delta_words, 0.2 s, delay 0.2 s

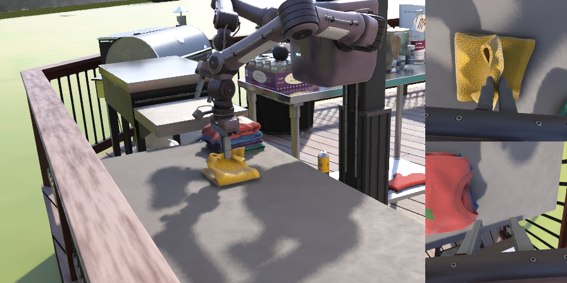R -59 375 1730, -39 91 -17, -84 -42 -35, 40. L 7 500 1450, 1 100 0, -39 0 92, 7. Base. Camera 1375, -2 30 95, 100 7 0

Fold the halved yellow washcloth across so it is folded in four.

R right 1 near 2 tipaway 0 L down 2 away 2 tipnear 2 close 1
